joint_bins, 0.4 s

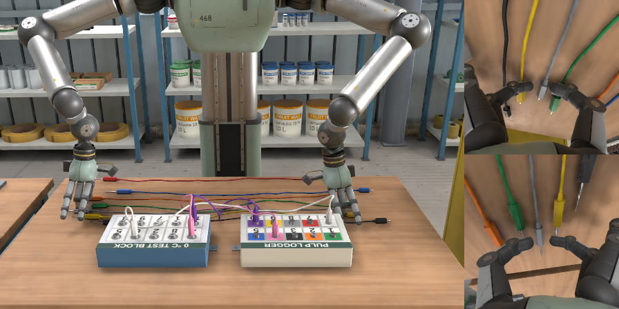R joints 43 69 -84 105 -53 -33 115, 380 -408 27, 10 -11 -99, 99 2 10, 23, tips 0 -21 129, 23 102 129, 0 20 131, -23 103 129. L joints 67 53 -119 106 -50 -33 145, 372 325 2, 7 14 -99, -99 -12 -9, 24, tips 0 22 129, 23 -102 129, 0 -20 131, -23 -102 129. Torso joints 880. Base. Camera 1563 67 671, -92 -3 -38, -3 100 -2

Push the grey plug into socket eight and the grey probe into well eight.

130 124 118 118 139 130 122 48 128 128 128 128 128 128 128 128 128 128 128 128 128 128 128 128 128 128 128 50 128 128 128 128 128 128 128 128 128 128 128 128 128 128 128 128
